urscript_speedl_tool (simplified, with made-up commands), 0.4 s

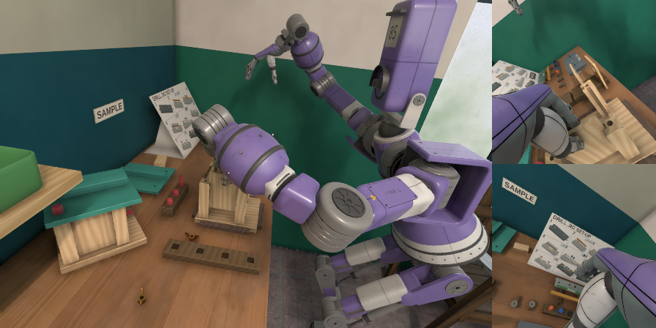R 78 150 1055, 0 100 0, -93 0 38, 96, tips 15 -12 123, 21 106 124, 4 106 125, -13 107 122. L -18 362 615, 2 100 5, -9 5 -99, 3, tips 15 -37 124, 24 -55 126, 7 -56 125, -10 -42 56. Base. Camera 516, 5 45 89, 99 -11 0

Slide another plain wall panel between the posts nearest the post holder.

right: speedl(in_tool([0.000, 0.000, 0.000, 0.00, 0.00, 0.00]), a=5)
right: rq_move(0)
right: set_thumb([0.000, 0.000, 0.000])
right: set_index([0.000, 0.000, 0.000])
right: set_middle([0.000, 0.000, 0.000])
right: set_ring([0.000, 0.000, 0.000])
left: speedl(in_tool([0.000, 0.004, 0.074, 0.00, 0.00, 0.00]), a=5)
left: rq_move(255)
left: set_thumb([0.000, 0.000, 0.000])
left: set_index([0.000, 0.000, 0.000])
left: set_middle([0.000, 0.000, 0.000])
left: set_ring([0.000, 0.000, 0.000])
set_base([0.000, 0.000, 0.000])
